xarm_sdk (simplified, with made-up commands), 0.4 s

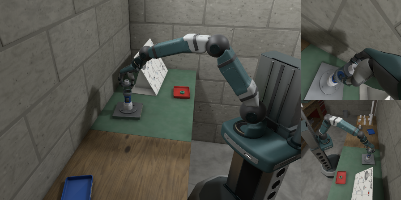R 468 -528 949, 2 -3 -100, 59 -81 3, 43, tips 15 17 125, 21 75 125, 4 75 126. Base. Camera 874 596 1572, -38 -77 -52, -90 44 0
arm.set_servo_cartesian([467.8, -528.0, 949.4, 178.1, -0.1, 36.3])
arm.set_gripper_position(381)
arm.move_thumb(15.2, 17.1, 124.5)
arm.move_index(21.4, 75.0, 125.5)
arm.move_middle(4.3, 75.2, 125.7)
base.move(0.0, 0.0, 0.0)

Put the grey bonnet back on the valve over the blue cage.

arm.set_servo_cartesian([465.2, -535.8, 944.3, 177.7, 0.1, 36.0])
arm.set_gripper_position(244)
arm.move_thumb(17.2, 42.1, 118.5)
arm.move_index(20.3, 60.0, 122.1)
arm.move_middle(4.0, 66.0, 122.5)
